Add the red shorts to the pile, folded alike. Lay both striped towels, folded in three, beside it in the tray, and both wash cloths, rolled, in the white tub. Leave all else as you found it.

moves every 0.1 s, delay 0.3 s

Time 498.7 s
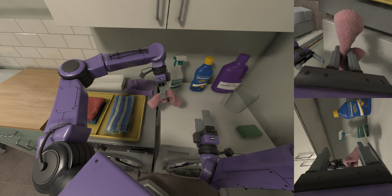C546 R560599322512487599502599513074e582528252 L528601347522590463509536593020e438555336 E532546

L523504490
hold
hold
hold
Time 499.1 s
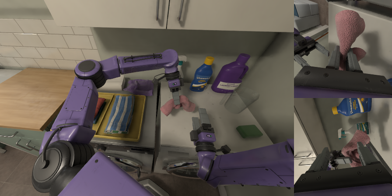C546 R558598323510488599501599512074e580527253 L541603341526587457509542590020e447556337 E532546

hold
hold
hold
R500499500
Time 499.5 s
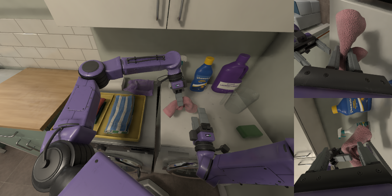C546 R557598323510488599501599512074e580527253 L542603340527586457509542590020e448556337 E532546

hold
hold
hold
R502500500
R510500500498503501500 L501500500499500501500
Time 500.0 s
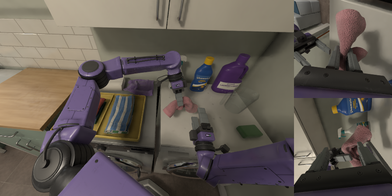C546 R557598323510488599501599512074e580527252 L542603341527586457509542590020e448556337 E532546

R521500501496507501500
R535500502493512502500 L501500499500500502500
R545500503491516503500 L500500499500499502500
R550500503489518503500e496482482 L500500499501499502500
R551500503488519504500e495482481 L500501499500499503500
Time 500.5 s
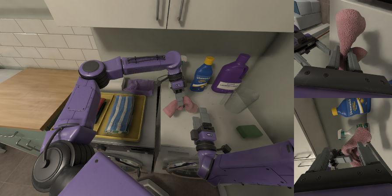C546 R561598324514491599501600509074e580525250 L543603341526586457509543590020e449556337 E532546

R548501503487517504500 L501502498500499504500
R545502504486515505500 L502502497500499505500
R542504505483510507500 L506503495500499506500
R540505506481506509500 L508504493500498507500
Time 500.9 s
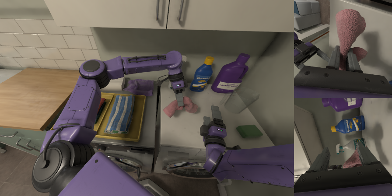C546 R578598325534503594498600497074e579519244 L543603340524587457506542590020e450555337 E532546

R537505506480503510500 L511505490499498508500e521499498
R534506505479502510500 L514506487499498508500e522499497
R530506504479502511500 L516506486499498508500e526500497
R526505504479501511500e491490488 L516507486499498508500
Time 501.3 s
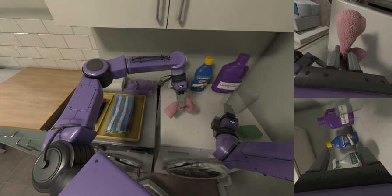C546 R592600327543524587489597479074e579514236 L544605339519589458502543590020e455554337 E532546

R520505503480497510500e497493489 L516508485498498508500
R515506502481493509500e502497491 L517509484498498508500
R512507501482489509500e503499495 L519509483497498508500
R511509501483487509500 L521510482497498508500
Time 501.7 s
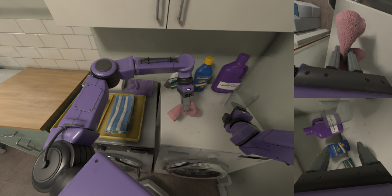C546 R602602328540548578478588457074e578511231 L549607334511590457496544590020e463554335 E532546

R509510500483487509500 L521511481497498508500
R507511500483487509500 L521513481497498508500
R505512500483487509500e479506524 L519513482497498508500
R503512499484486509500e480509527 L517513484497498507500
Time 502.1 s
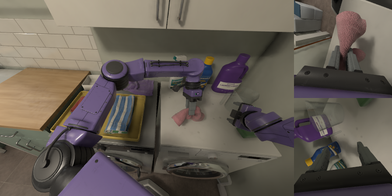C546 R606604329526567570476574437074e577510231 L556610329504589454490546588020e474555333 E532546

R500511499484485508500e483512528 L514513485497498506500
R497511498485485508500e489514526 L511514487497498505500
R496511498486484508500e498516523 L508514489497498504500
R495511498487483508500e503517522 L506514491497499503500
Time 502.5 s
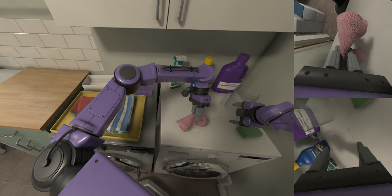C546 R608609329507582556482557420074e571513240 L563615322496587451483548586020e484557329 E532546

R496511498488483507500e505518521 L504514493496499502500
R496511498489484506500e506518519 L502515494496499501500
R495511499490486505500e504518518 L498515497496498499500
R493511500491488504500e501517517 L494516498495498497500
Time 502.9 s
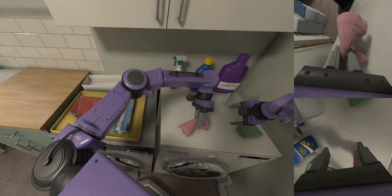C546 R607612328492589544492544410074e571518247 L565619319494585448480550584020e488561327 E532546

R491510500492489504500e500516516 L490516499495498496500
R490510500493489503500 L487517500495498495500
R490510500494490503500 L486516500495498495500
R490509501494490503500 L487515499494497494500
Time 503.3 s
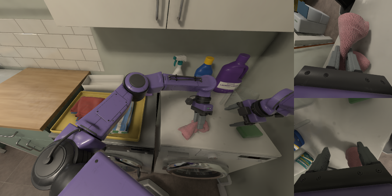C546 R605616328480593530506532405074e571524253 L564625318496582443479555581020e486564329 E532546

R489509501495492503500 L488513499493496494500
R489509501495493502500e498512510 L489512500493495493500
R489508502496494502500e494511510 L489511501493495492500
R489508502497494501500e493511510 L489510501493494492500
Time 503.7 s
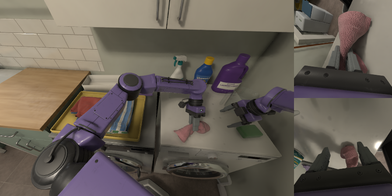C546 R602619328474594521516525405074e572529257 L559630318503578438480562576020e478567333 E532546

R490506502497495501500 L490508502493495493500
R492505501498496501500 L492506501494496494500
hold
R498501500
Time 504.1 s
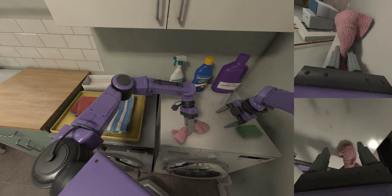C546 R599621329471594515522522405074e571532260 L556633318513573433481568571020e470571336 E532546

hold
hold
hold
hold
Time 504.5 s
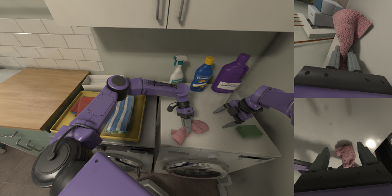C546 R597622329470594513524521405074e571533260 L555634318518570430483572567020e467573337 E532546

R499500501501500500500
R498501504503499500500 L500500500
R497501509507499500500
R495501515511499501500
R494501521515500501500
R494500526518501500500
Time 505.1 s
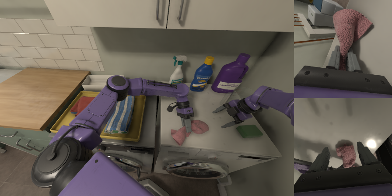C546 R597623330470594516525524406074e571533260 L555634318518570430483572567020e467573337 E532546

R494498530522502499500e505494495
R496496533524504498500e505493493
R498494534525507496500
R503493533524511494500
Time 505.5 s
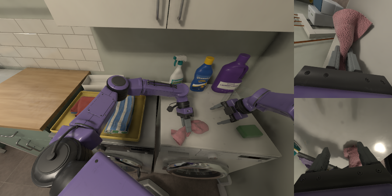C546 R595623338469589533524541412074e572531259 L555634318518570430483572567020e467573337 E532546

R508493529522515493500
R513493523519518492500 L500500500
R517495516515521491500
R520497508510523491500
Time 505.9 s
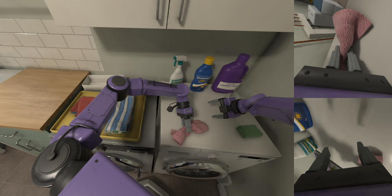C546 R595621349478578559519563424074e575529256 L555634318518570430483572567020e467573337 E532546

R522500499504524492500
R521502490498524494500e533502481
R519503482492523496500e536505479
R515504473487521498500e538508477
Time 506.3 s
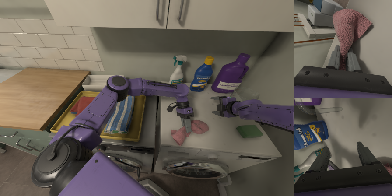C546 R602620353505569572506572430074e583528251 L555634318518570430483572567020e467573337 E532546

R510504466483517501500e537510477
R504503461480513503500e535511476
R498500458478509506500e533512475
R493497456477505507500e530513476
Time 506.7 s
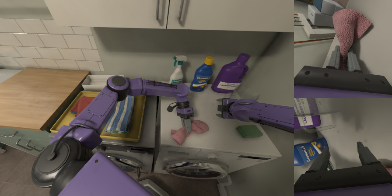C546 R606621346521577561492563423074e594530244 L555634318518570430483572567020e467573337 E532546

R490493456478501508500e527513476
R488490457479497509500e524513477
R487488460481494509500e521512479
R488487464484493509500e518511481
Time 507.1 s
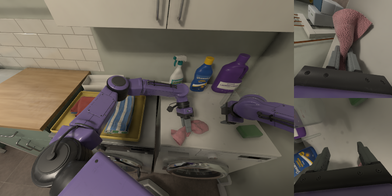C546 R604620330518592536482539410074e605534236 L555634318518570430483572567020e467573337 E532546

R490486469487492508500e514509484
R493488475489493507500e511508486
R495490480492494505500e508506490
R496493487494496504500e505505494
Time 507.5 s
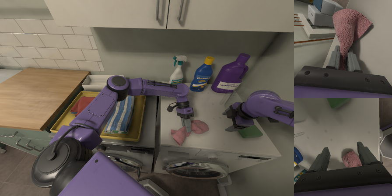C546 R600615319506598520486521403074e611537229 L555634319518570430483572567020e467573337 E532546

R498496492
hold
hold
hold
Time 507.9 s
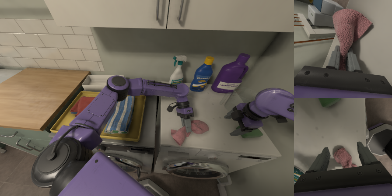C546 R599613314501599514490514401074e614539226 L555634319518570430483572567020e467573337 E532546

L500496502504501500500
L501492505508502501500
L502487510513504503500
L502484513517506504500
L503485517520507504500e511475494
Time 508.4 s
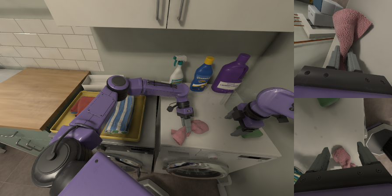C546 R599613314501599514490514401074e614539226 L555633319517572433483569570020e467571337 E532546

L503488519521507504500e511479494
L504492521521507503497e512480493
L505494522521508502500e513483493
L506495524521508502500
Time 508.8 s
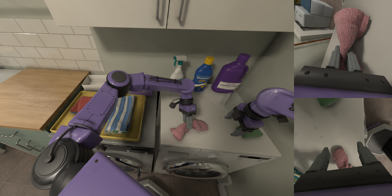C546 R599613314501599514490514401074e614539226 L556629323510583446485555582020e470563336 E532546

L506496525522508501500
L506497527522508501500
L505498527522509501500
L504501529521509501500
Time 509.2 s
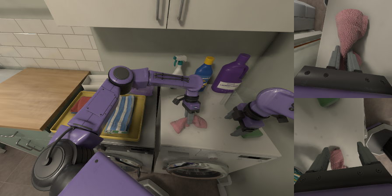C546 R599613314501599514490514401074e614539226 L557627331504594466492534594019e475558333 E532546

L504503530521508500500
L504508531521508500500
L503512529521508499500e503498498
L501515519517506499500e501501500
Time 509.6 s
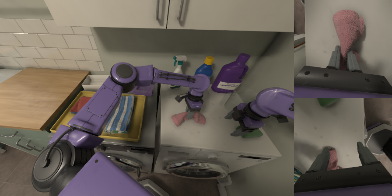C546 R599613314501599514490514401074e614539226 L559627340500599490501510599019e478554331 E532546

L498517507513504499500e498501501
L495518495509501499497e497499501
L493517487506501499500
L492515483505500499500
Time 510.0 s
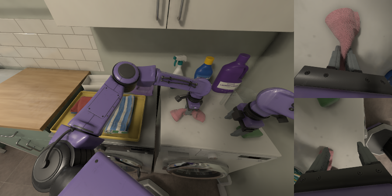C546 R599613314501599514490514401074e614539226 L559632348501599513509487599019e479554330 E532546

L492512481504500500500
L493508481
L494505482501500500500
L496503485
